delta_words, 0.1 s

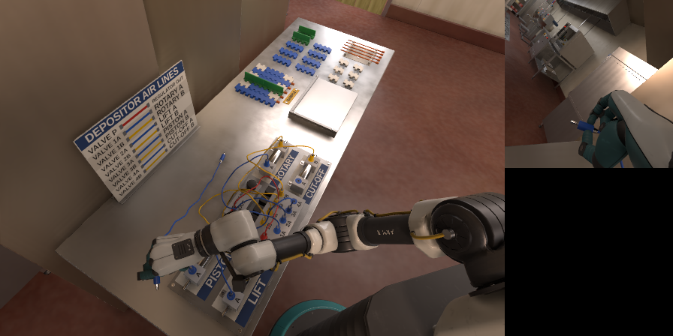R -174 663 172, -56 82 -8, -75 -55 -37, 2, tips 18 34 106, 19 57 108, 7 45 63, -10 43 56, -22 42 50. Base. Camera 1688, 6 81 58, 100 -7 0

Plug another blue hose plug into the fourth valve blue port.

R right 45 up 8 near 23 tipaway 6 ccw 8 tipleft 6 close 2t501508496i502491495m500500500r500500500l500500500 B500500500
